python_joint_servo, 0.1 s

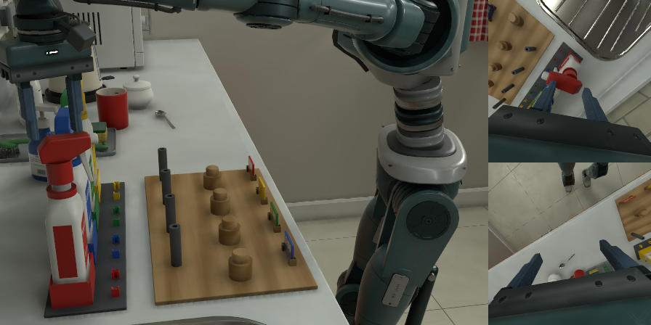R joints 121 50 -95 115 -64 98 -114, 370 -190 317, 0 0 -100, 0 100 0, 110. L joints 111 48 -114 33 -76 97 117, 538 552 272, 0 1 -100, 73 69 0, 50. Torso joints 492. Base. Camera 166 1354 569, 13 -91 -38, -99 -14 0
right.servo_j([2.104, 0.874, -1.659, 2.015, -1.123, 1.712, -1.983])
right.gripper.move(0.110)
left.servo_j([1.938, 0.836, -1.997, 0.583, -1.325, 1.696, 2.038])
left.gripper.move(0.050)
torso.move(0.492)
base.move(0.000, 0.000, 0.000)

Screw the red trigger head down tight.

left.servo_j([1.934, 0.827, -2.001, 0.563, -1.318, 1.700, 2.524])
